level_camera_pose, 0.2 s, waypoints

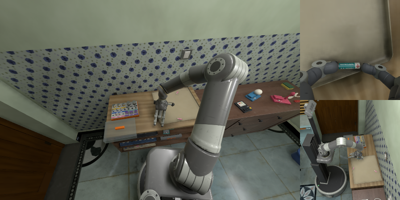R 91 785 468, -2 99 -13, -19 -13 -97, 48, tips 0 -37 158, 30 124 157, 0 35 160, -30 122 159. Base. Camera 1651, 0 78 62, 100 0 0
R523696367498599487481487403048t500500500i500500500m500500500r500500500 B500500500

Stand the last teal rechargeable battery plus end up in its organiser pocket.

R523696367498599488481487403043t500504500m500496500r500502498
